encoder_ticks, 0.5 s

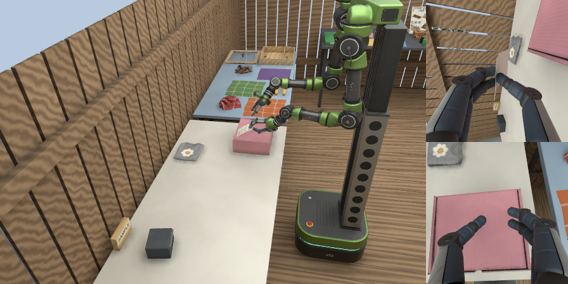R joints -6 -1 94 42 -62 73, 581 -115 192, 57 0 -82, 0 -100 0, 37, tips 0 -28 146, 12 26 147, -12 26 146. L joints -19 -13 101 -15 -52 25, 558 124 227, 98 1 -21, -21 0 -98, 0, tips 0 6 144, 12 -8 146, -12 -6 146. Torso joints 828. Base. Camera 306 1821 1299, 24 -79 -56, -97 -24 -7
1984,2035,3121,2531,1340,2875,37,0,-28,146,12,26,147,-12,26,146,1828,1895,3193,1876,1461,2336,0,0,6,144,12,-8,146,-12,-6,146,828,0,0,2048

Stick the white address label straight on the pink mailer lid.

1982,2035,3122,2529,1341,2877,37,0,-28,146,12,26,147,-12,26,146,1831,1894,3193,1879,1462,2333,0,0,-1,141,12,-2,144,-12,4,141,828,-9,-33,2048
